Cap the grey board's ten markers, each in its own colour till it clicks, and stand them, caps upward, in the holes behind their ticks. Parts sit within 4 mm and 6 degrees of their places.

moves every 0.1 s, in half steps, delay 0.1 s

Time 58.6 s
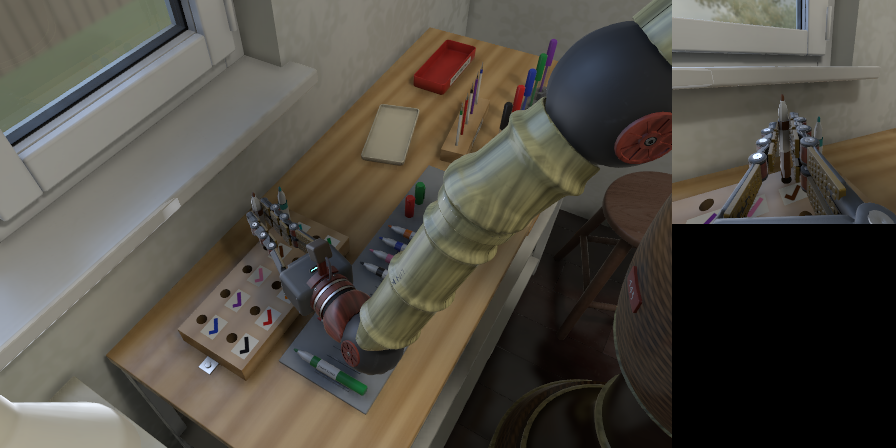C550 R459658392441500581581499559014e551566338

R503500503
R505504502499500503500
R505508502
R503514501
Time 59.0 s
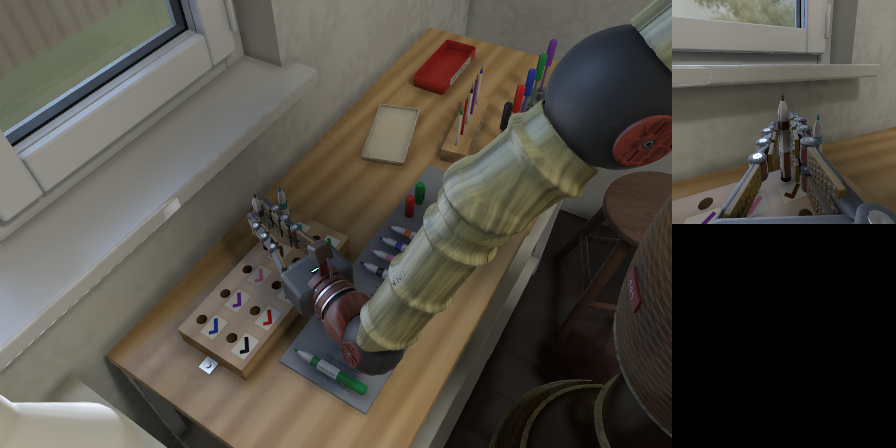C550 R459659392441500581581500559014e551567338

R503522501
R503530501
R501528502
R501520502
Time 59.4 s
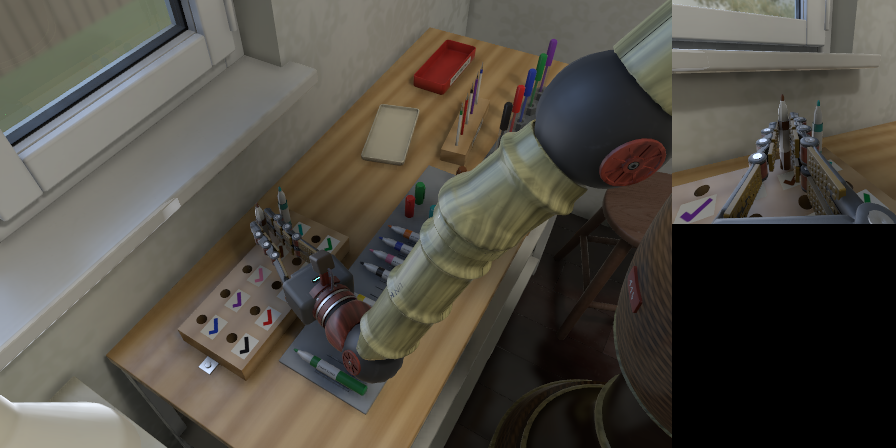C550 R459666392441500581581500559014e550574338

R503508501
hold
hold
hold
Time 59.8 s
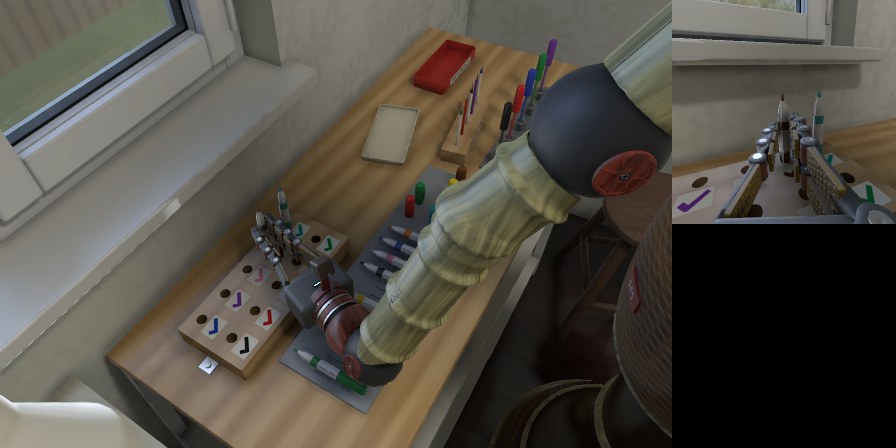C550 R459668392441500581581500559014e550575338

R503498501500500500510
hold
hold
hold
hold
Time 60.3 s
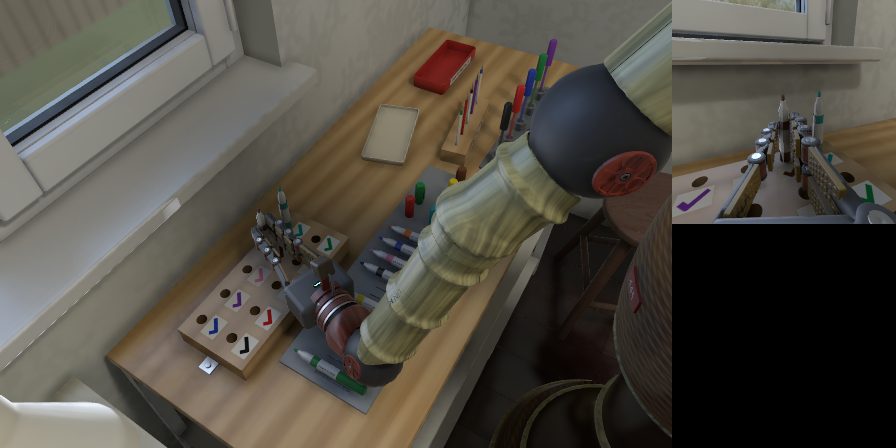C550 R459668392441500581581500559022e550575338

hold
R504494498497500499500
R510490489488498488500
R519484479480496478500
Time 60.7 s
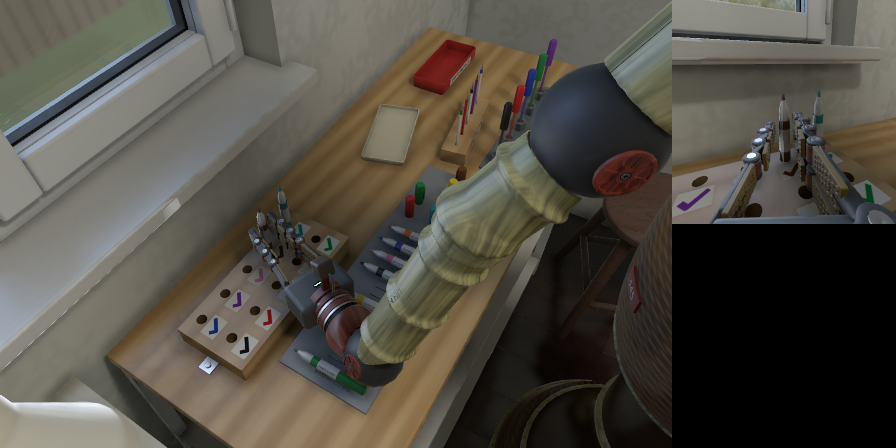C550 R459668392441501581581500559025e550575338

R529482477476494474500
R535488480473494472495
R540492487473494472500
R543496493472496471500
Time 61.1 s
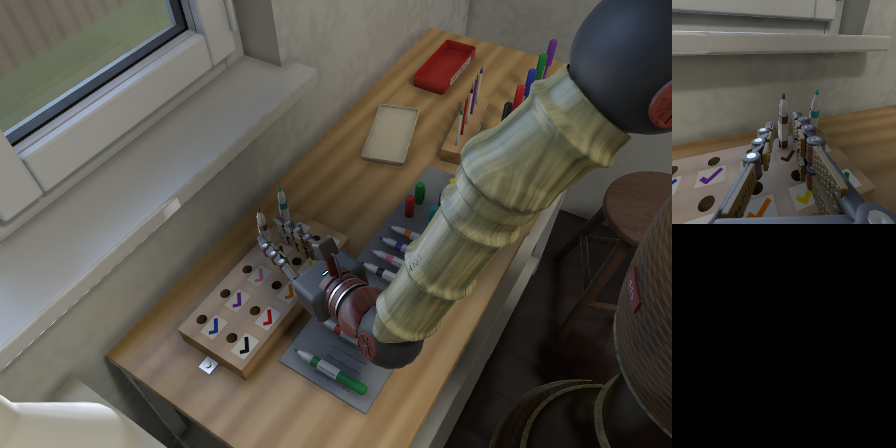C550 R465665387440525576578496563025e554555337

R548498495474496470500
R550498496475494472500
R554502499473494472500
R555504502472494471500
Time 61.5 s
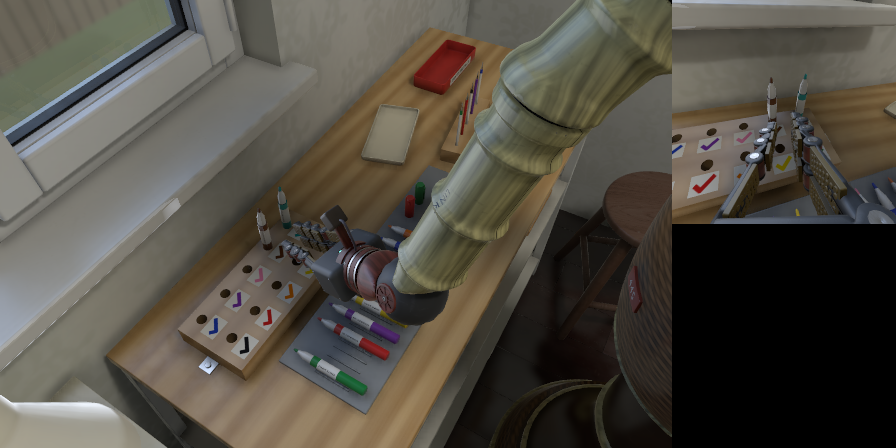C550 R474665385445551566573493568020e560536340

R556504504472494471500
R557506506473496472500
R558508508475496472500
R556510509474494470500
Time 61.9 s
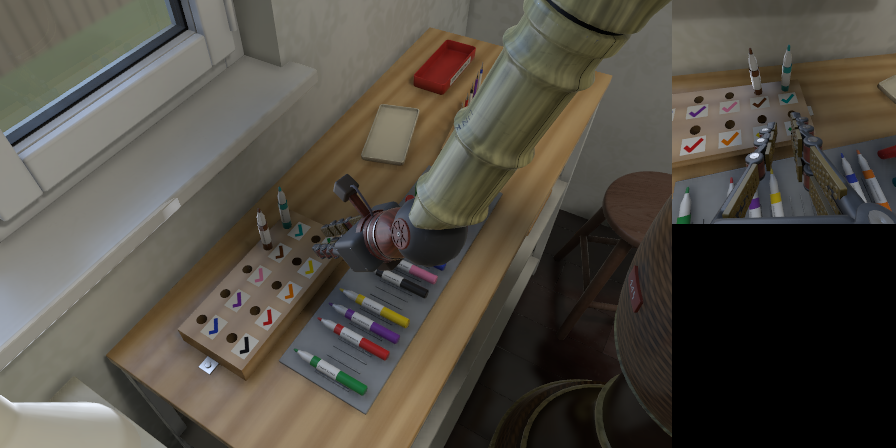C550 R487667385456575549568492573020e564520348

R556510509472494471500
R553510507473494472500
R551510508473494472500
R549512507476494474500
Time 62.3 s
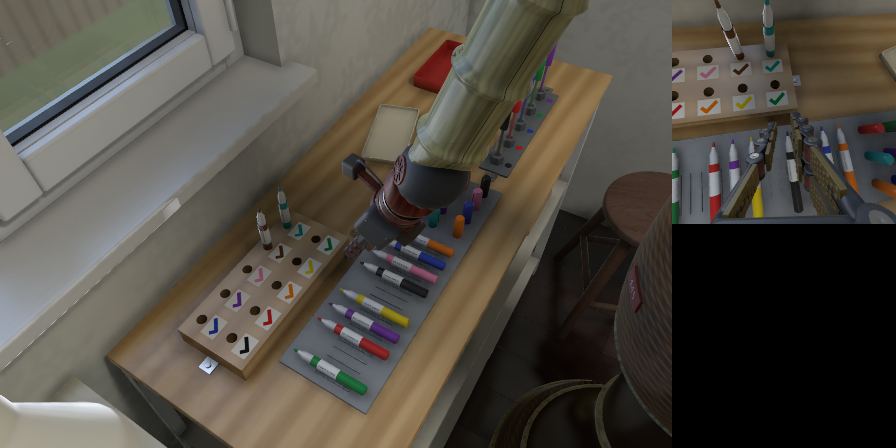C550 R497670387470589533563493577020e561513355

R535510506481496480500
R524506505487498486500
R518504505491498489500
R519504503492498491500
